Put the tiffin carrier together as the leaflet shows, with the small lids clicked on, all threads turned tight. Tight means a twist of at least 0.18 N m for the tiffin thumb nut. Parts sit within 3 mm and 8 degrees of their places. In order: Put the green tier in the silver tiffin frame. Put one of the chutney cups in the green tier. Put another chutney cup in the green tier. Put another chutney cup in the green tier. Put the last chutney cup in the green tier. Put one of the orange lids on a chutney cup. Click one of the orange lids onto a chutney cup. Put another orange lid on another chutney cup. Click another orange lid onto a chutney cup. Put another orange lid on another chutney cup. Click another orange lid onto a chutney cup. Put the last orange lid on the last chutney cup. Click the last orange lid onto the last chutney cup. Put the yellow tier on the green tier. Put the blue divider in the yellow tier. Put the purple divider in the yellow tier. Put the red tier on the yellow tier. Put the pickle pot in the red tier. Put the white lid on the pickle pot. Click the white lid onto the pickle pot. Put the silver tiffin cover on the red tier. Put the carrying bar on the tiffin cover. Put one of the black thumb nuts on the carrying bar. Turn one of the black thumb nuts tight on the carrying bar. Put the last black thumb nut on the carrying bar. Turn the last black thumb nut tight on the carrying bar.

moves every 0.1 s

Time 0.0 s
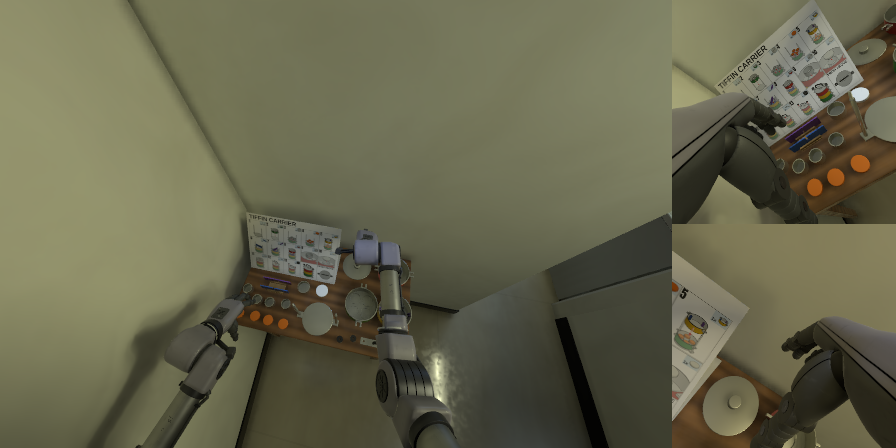C557 R523693348500600500520500598096t515488623i526605624m505606625r484606622l460602603e533636243 L424694285500600500480500402096t515512623i526395624m505394625r484394622l460398603e400636183 E512558

hold
R514505492501502499500 L502501507501504500500t500497501i500503501m500504500r500504500l501503501
R534514478501505496500 L506502518502510499500t500493501i499507501m500507500r501507500l501505503
R549519466501507494500 L512504531504518498500t500490501i499510501m500510500r501510500l501507503
R551518462502507494500 L515504542506524498500t500490500i499510500m500510500r501510500l501505503
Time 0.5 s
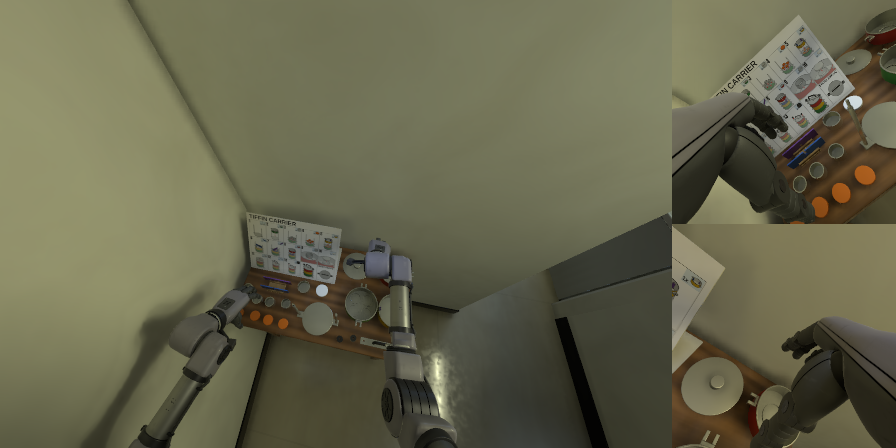C557 R537699338506600502527497596096t515488623i526605624m505606625r484606622l460602603e536642235 L427695294502600504462504407084t515503624i525404626m505403625r485403622l462404606e399638189 E512558

R549514460503506493500 L517504551506528497500t500490500i499509500m500510500r501510500l501505502
R546510458502505492500 L517504554506529496500t500490500i499509500m500511500r501510500l501506502
R542506456502504492500 L517503556506530496500t500489500i499510500m500511500r501510500l502508502
R539502455502503492500 L517503557505530495500t500489500i499510500m500511500r501511500l502509501
R535498455502502492500 L517504556504529494500t500489500i499510500m500510500r501511500l502510501
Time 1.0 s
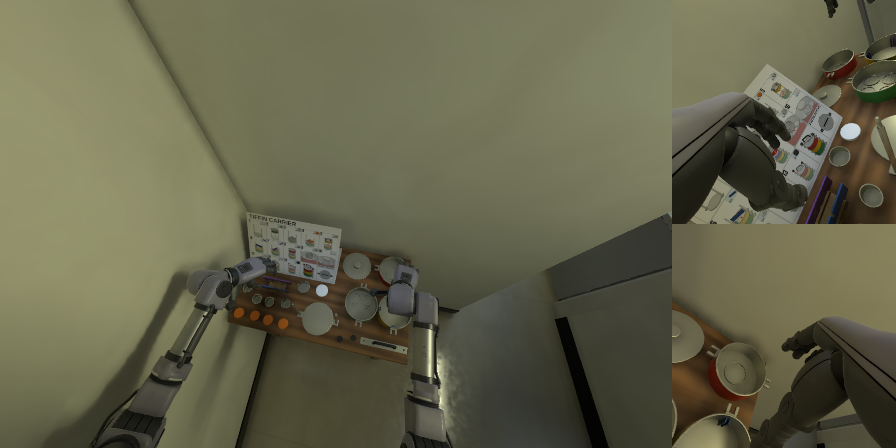C557 R558702318518598505533489594096t515488623i526605624m505606625r484606622l460602603e544651211 L435697319511599509425515435055t515488624i524418626m505419625r486418622l464415609e401644221 E512558

R532495453501501491500 L516504557504530494500t500494500i500503500m500502500r501506500l502508500
R528491455501500492500 L515504548504527494500t502474494i499513497m500507498r500505500l502508500
R524488455502500492500 L513504540503522495500t500501500i500503500m500503500r500502500l500501500
R520484454502499492500 L509504526502514497500t499504501i500501500m500503500l500502500
R515481455502498492500 L504502511501506499500t499509502m500500501l500502500
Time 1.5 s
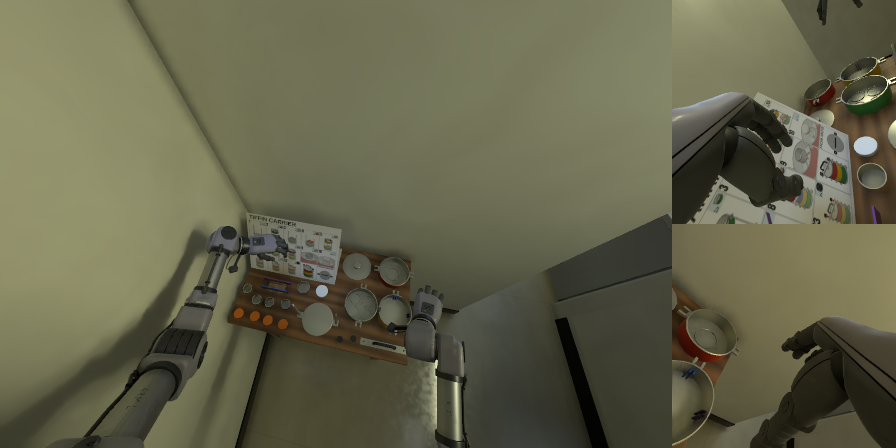C557 R573696294532594509531481593096t515488623i526605624m505606625r484606622l460602603e551653185 L443699342525597507407526473036t515478624i523427625m505426625r487426622l466424609e414638258 E512558

R510478457501497492500
R506475458502496492500
R503472461502495493500
R499470461502494493500
R497477471501495495500 L500500500
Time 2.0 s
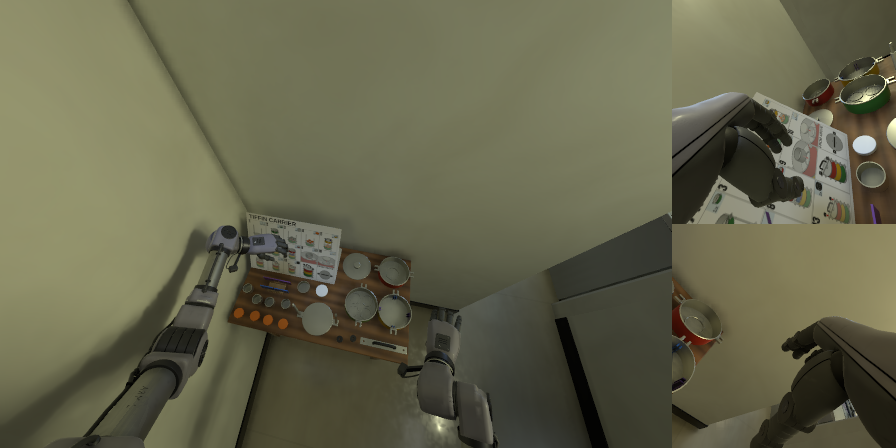C557 R575681271544588517519473594096t515488623i526605624m505606625r484606622l460602603e558646160 L443699342525597507407526474038t515479624i523427625m505426625r487426622l466426609e415638259 E512558

R498490487
L500499501500500500500
hold
hold
hold
B499499499
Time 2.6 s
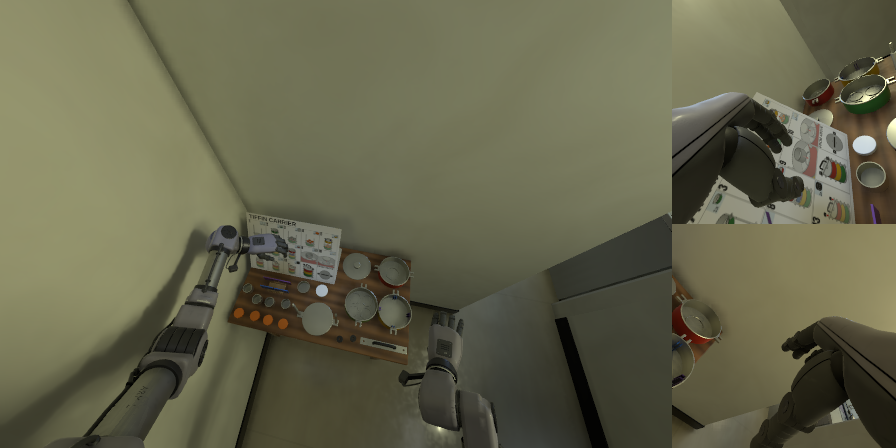C557 R575680270545588517518473595096t515488623i526605624m505606625r484606622l460602603e560644157 L443699343525597507407526474038t515479624i523427625m505426625r487426622l466426609e415638259 E512558

B493496490
B482490474
B470483457
B460478444
B452474434
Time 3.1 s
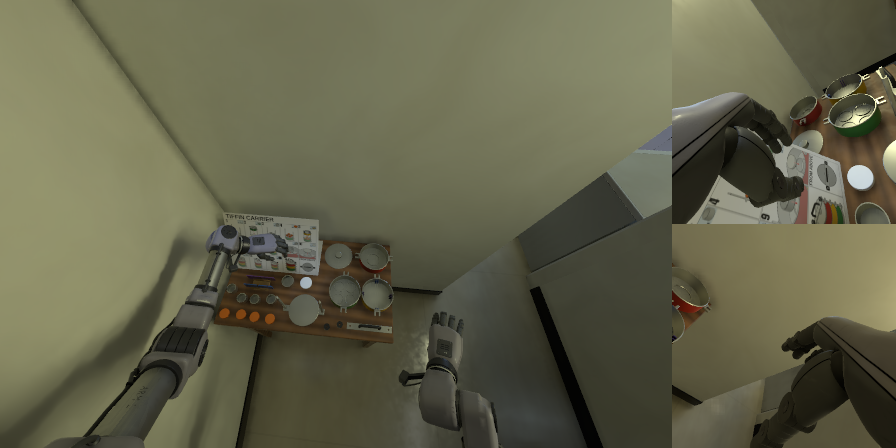C557 R574679262545588515521473594096t515488623i526605624m505606625r484606622l460602603e554643154 L444698340525597506406526477038t515480624i523427625m505426625r487426622l466426609e410637257 E512558

B450473430
B450474430
B454476436
B462479446
B473485461
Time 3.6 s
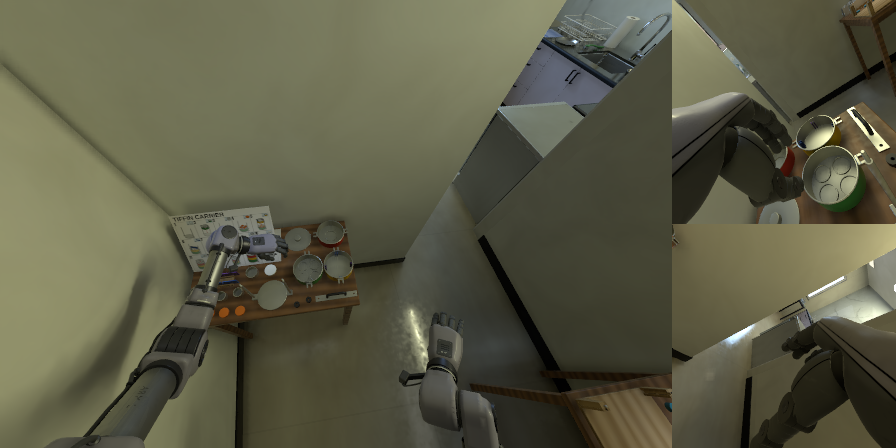C557 R579683266545588516519473594096t515488623i526605624m505606625r484606622l460602603e562646156 L447702340525597507407526475038t515480624i523427625m505426625r487426622l466426609e417640257 E512558

B485492478
hold
hold
hold
hold
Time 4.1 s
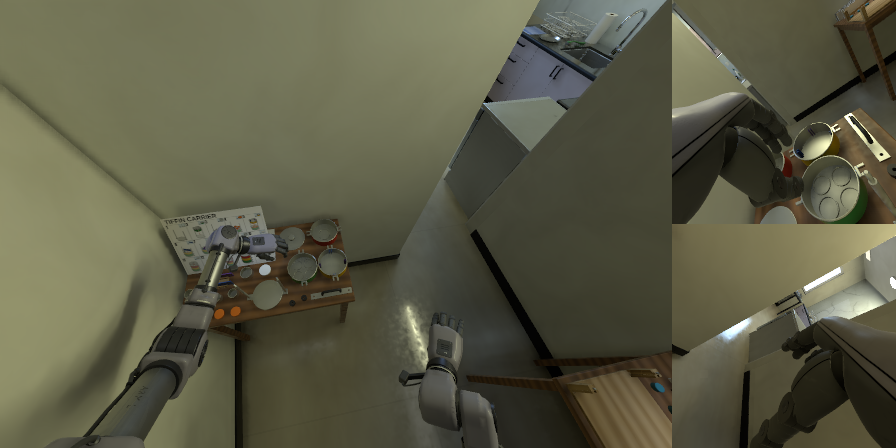C558 R575683267545588517518473594096t515488623i526605624m505606625r484606622l460602603e559647154 L443702340525597507407526474038t515480624i523427625m505426625r487426622l466426609e415641256 E512558

hold
hold
hold
R500503500e500503500 L500503500e500503500
R500509500e500509500 L500509500e500509500
R500516500e500516500 L500516500e500516500
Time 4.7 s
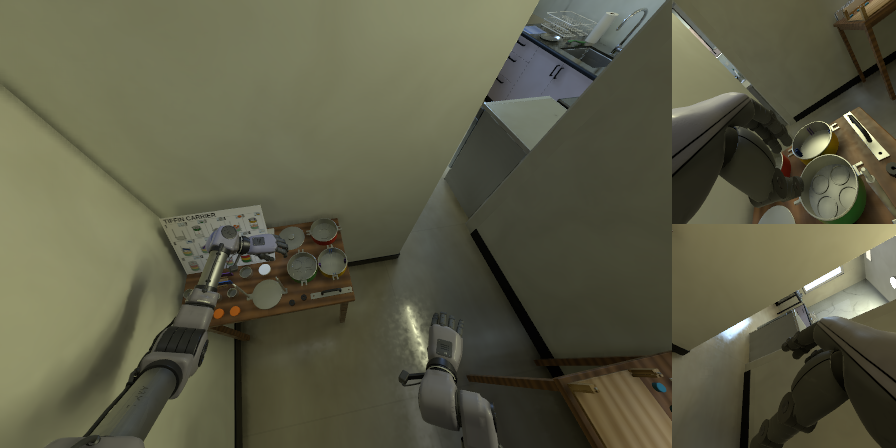C558 R575684267545588517518473595096t515488623i526605624m505606625r484606622l460602603e559647154 L443703340525597507407526474038t515480624i523427625m505426625r487426622l466426609e415641256 E512557

R500521500e500521500 L500521500e500521500
R500526500e499523500 L500526500e501522501
R500526500e498522500 L500526500e502522501
R500526500e498522500 L500526500e502522501
R500523500e500521500 L500523500e501521500
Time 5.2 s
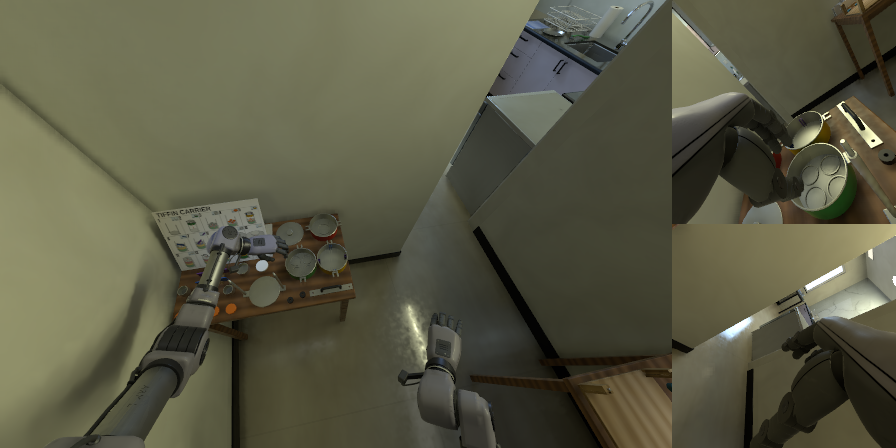C559 R576686264545588517518473594096t515488623i526605624m505606625r484606622l460602603e559649151 L443705337525597507407526474038t515480624i523427625m505426625r487426622l466426609e416642254 E512558

R500521500e501521500 L500520500e500521500
R500520500e501521500 L500520500e500521499
R500520500e500521500 L500521500e500521500
R500520500e500521500 L500521500e500522500
R500520500e501521500 L500520500e500522499
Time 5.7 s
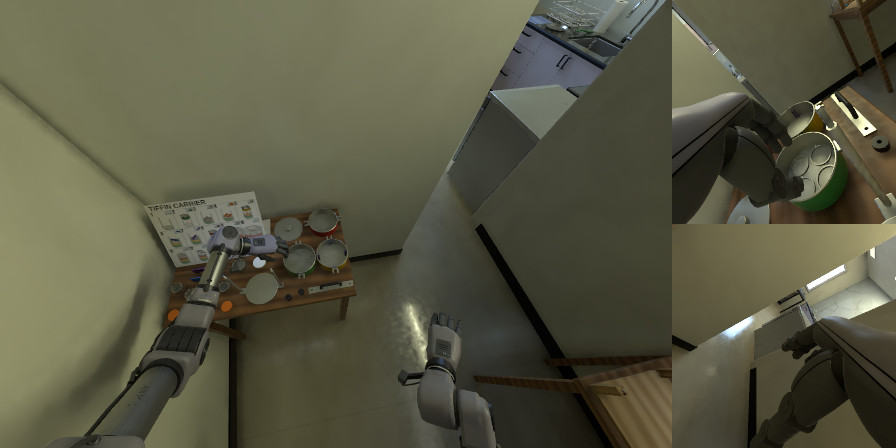C558 R575682265545588517518473595096t515488623i526605624m505606625r484606622l460602603e559644152 L443701338525597507407526474038t515480624i523427625m505426625r487426622l466426609e415638255 E512558

R500522500e500521500 L500521500e500522500
R500521500e500521500 L500521500e500522500
R500522500e500522500 L500522500e500522500
R500520500e501521500 L500521500e500522500
R500521500e501522500 L500521500e500522500
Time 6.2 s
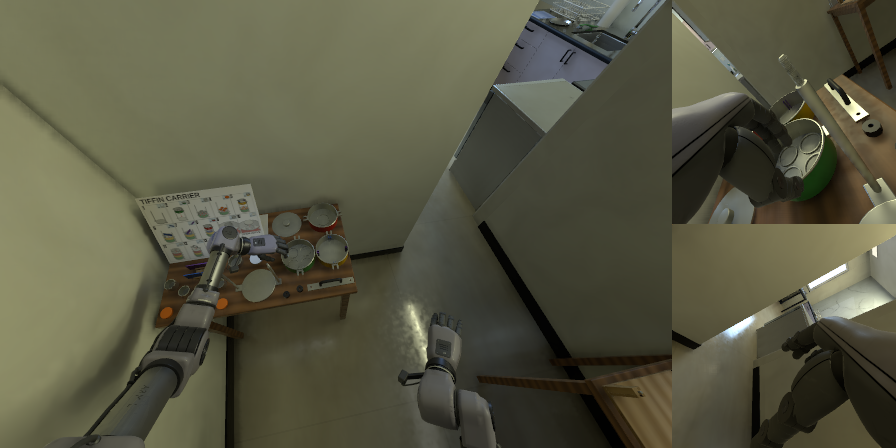C557 R570682270545588516519473594096t515488623i526605624m505606625r484606622l460602603e553644157 L438702343525597507407526474038t515480624i523427625m505426625r487426622l466426609e410637260 E512558

R500517500e502521500 L500517500e499522498
R500513500e502518500 L500512500e498519498
Re502510500 L500506500e498511498
hold
hold
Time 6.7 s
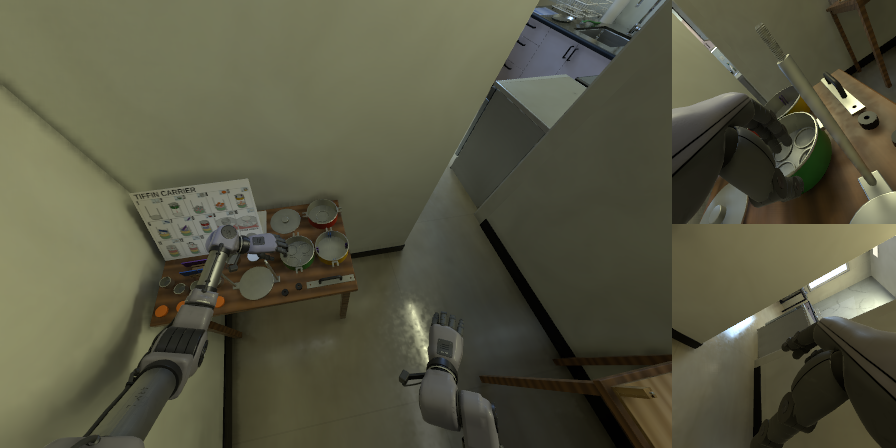C557 R577683276544588517517473595096t515488623i526605624m505606625r484606622l460602603e563648162 L444703346525597507407526473038t515480624i523427625m505426625r487426622l466426609e417642262 E512558

hold
hold
R500501500 L501512502
L502523503
L503525502
L501519501
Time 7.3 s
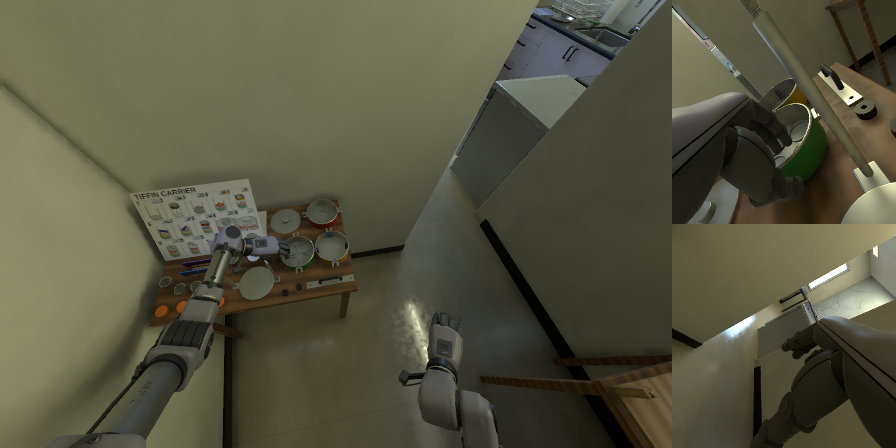C557 R577684276544588517517473595096t515488623i526605624m505606625r484606622l460602603e563648162 L445710347525597507407526473038t515480624i523427625m505426625r487426622l466426609e420640266 E512558

L499513500
L500509500
hold
hold
hold
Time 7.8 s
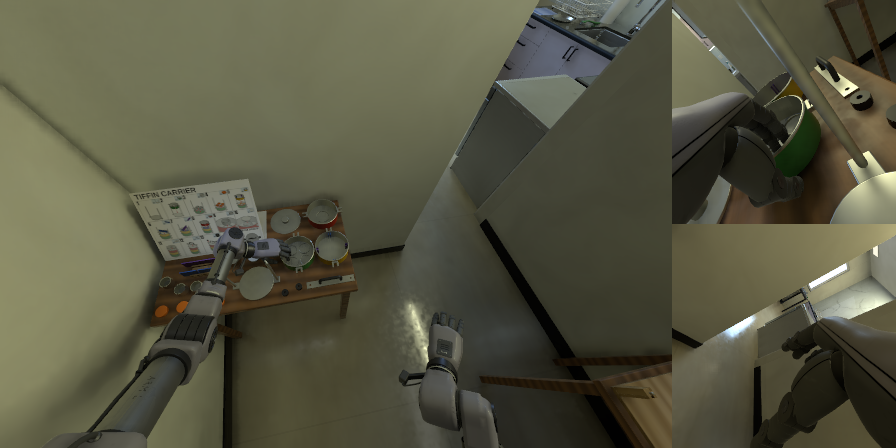C557 R577684276544588517517473595096t515488623i526605624m505606625r484606622l460602603e563648162 L444714347525597507407526473038t515480624i523427625m505426625r487426622l466426609e421639269 E512558

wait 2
Lt500498500i500501500m500502500r500502500l500502500
Lt500495500i500504500m500505500r500505500l501505500
Lt500495500m500505500r500505500l501505500
Lt500496500i500504500m500505500r500505500l501505500
Lt500496500i500504500m500505500r500505500l501505500
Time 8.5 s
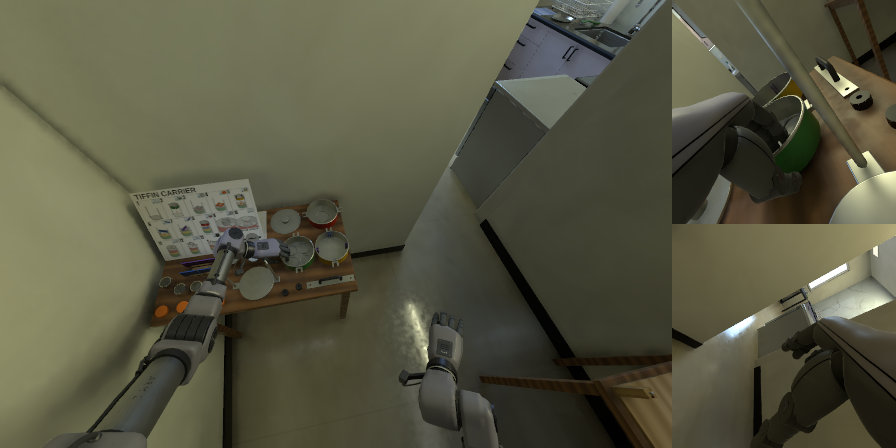C557 R577684276544588517517473595096t515488623i526605624m505606625r484606622l460602603e563648162 L444714347525597507407526473027t515474624i522431625m505433625r487432622l468432609e421639268 E512558

Lt500496500i500504500m500505500r500505500l501505500
Lt500496500i500504500m500505500r500505500l500499500
Lt500496500i500504500m500505500r500505500
Lt500496500i500504500m500505500r500505500
Lt500496500i500504500m500505500r500505500
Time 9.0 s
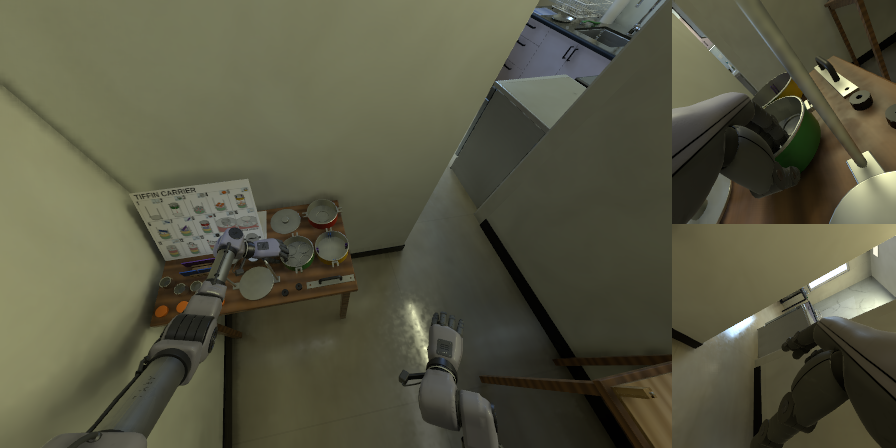C557 R577684276544588517517473595096t515488623i526605624m505606625r484606622l460602603e563648162 L444714347525597507407526473015t515468624i522437625m505440625r488440622l468432609e421639268 E512558

Lt500496500i500504500m500505500r500505500
Lt500496500i500505500m500505500r500506500
Lt500496500i500505500m500506500r501506500
Lt500496500i500505500
Lt500496500i500505500r500500499
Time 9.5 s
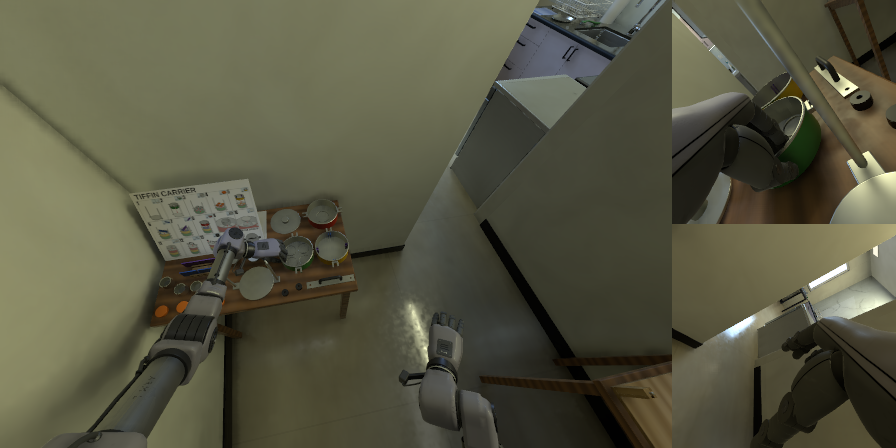C557 R577684276544588517517473595096t515488623i526605624m505606625r484606622l460602603e563648162 L444714347525597507407526473002t515463625i521444626m505448626r489447622l467432609e421639268 E512558

L499501500t500499500i500501500r500502499
Lt502477490i499511495m500507496r500504498l500501500
Lt506458474i498523487m500513492r500506497l500503500
Lt510448459i498531481m500517489r501509496l500504500
L500499500t509450460l500504499
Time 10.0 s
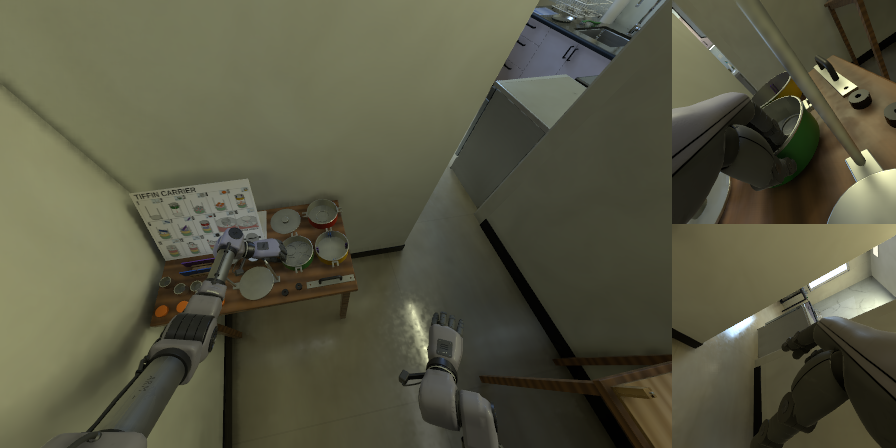C557 R577684276544588517517473595096t515488623i526605624m505606625r484606622l460602603e563648162 L444714347524597507407526473000t515458623i521445625m505449625r489447621l468435609e421639269 E512558

Lt509451461i497532481m500518489l500504499
L500496500l500503500
L500493500i497532480l500501500
L500485501
L499477501500498500500i497533480l500502500
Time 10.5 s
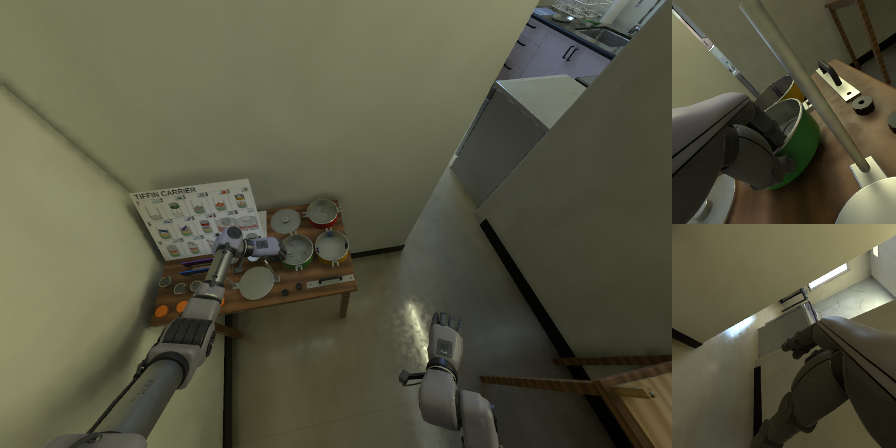C557 R577684276544588517517473595096t515488623i526605624m505606625r484606622l460602603e563648162 L444710347524597507407525472000t515458623i521445625m505449625r489447622l468436609e420640267 E512558

L495468501500491500500
L488462501500483499500
L476459501501476499500t509452462m500519488r501509496l500503499
L465459502501472499500
L460460499501470499500
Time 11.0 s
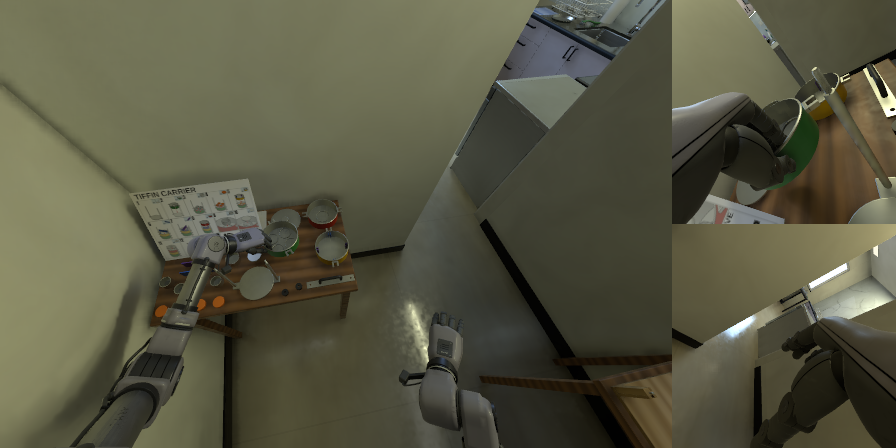C557 R577684276544588517517473595096t515488623i526605624m505606625r484606622l460602603e563648162 L433690348519597516424525441000t515458623i521445625m505449625r489448622l469438609e406644250 E512558

L460462495501469498500l499501500
L466466488501469498500
L474469481501469499500
L486474473501470499500l499502500
L496477465501470499500
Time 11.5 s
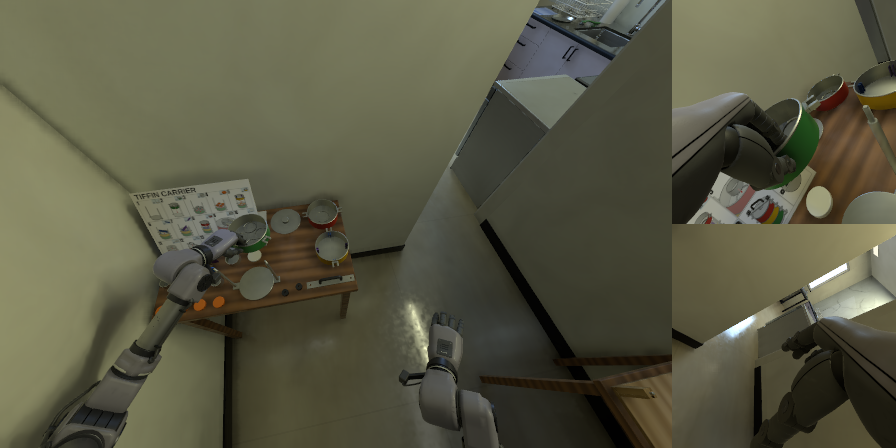C557 R577684276544588517517473595096t515488623i526605624m505606625r484606622l460602603e563648162 L419675340510597524461526412000t515458623i521445625m505449625r489448622l469437609e389639228 E512558

L507482458501470500500i497533479l499502500
L515485453501469500500l499502500
L520490451501469500500l499503500
L521495453501471500500t509452463l499503499
L518503461500480500500l499503499
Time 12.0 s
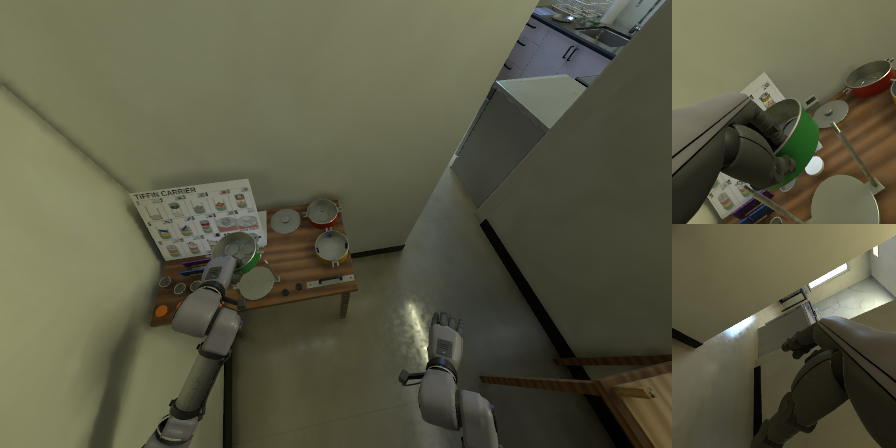C557 R577684276544588517517473595096t515488623i526605624m505606625r484606622l460602603e563648162 L427668315496596528515529405000t515458623i521445625m505449625r489448622l469439609e415651204 E512558

L514510471499490501500l499503499
L507510484l498501500
Ll498501500
Ll498501500
Ll498502500
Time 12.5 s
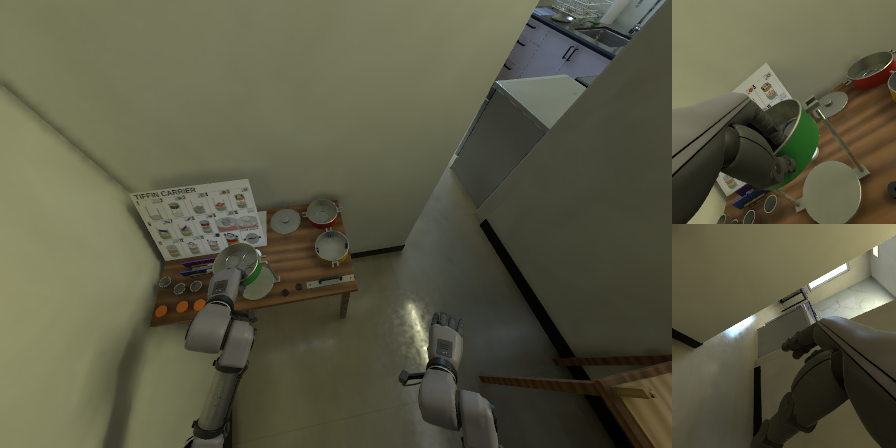C557 R577684276544588517517473595096t515488623i526605624m505606625r484606622l460602603e563648162 L430671309494596527519528406000t515458623i521445625m505449625r489448622l469438609e432653195 E512558

Ll498502500
Ll498502500
L500500500501500500500l498502500
L501502500503500501500t509453463l498503499
L502504500503500502500l498503499
L502504500i497534479l498502500
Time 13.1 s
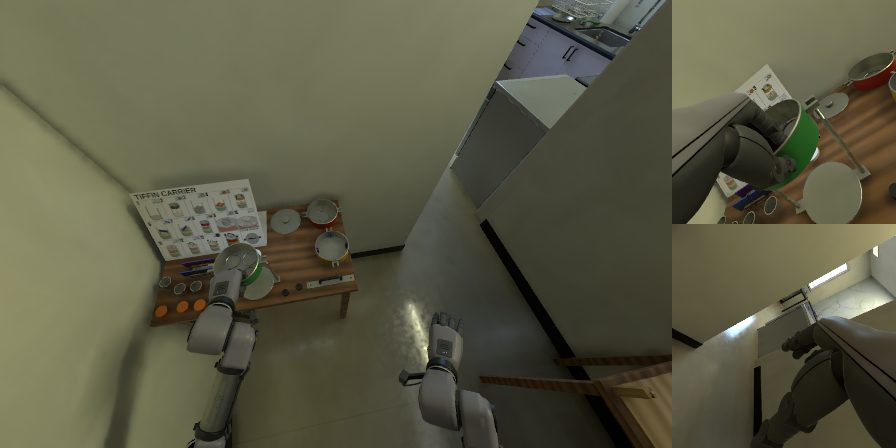C557 R577684276544588517517473595096t515488623i526605624m505606625r484606622l460602603e563648162 L430672309493595529519530407000t516458623i521445625m505449625r489448622l469439609e433653194 E512558

L500505501l498501500
L499507501t509453464l498501500
L499511500l498502500
L500513500l498502500
L500513500l498502500
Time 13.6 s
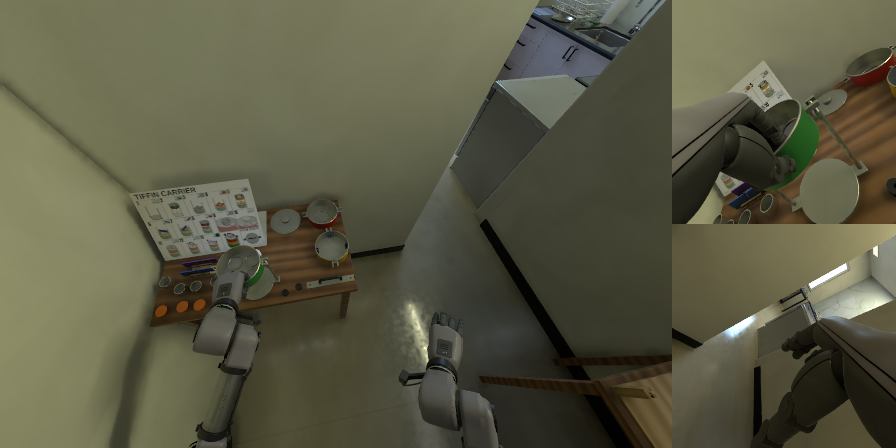C557 R577684276544588517517473595096t515488623i526605624m505606625r484606622l460602603e563648162 L430677310493595529519530407000t516458623i521445625m505449625r489448622l469438609e433652193 E512558

L499510501l498503499
L499507501l498503499
L501504501l497502500
L502502500l497501500
L502501498l497501500
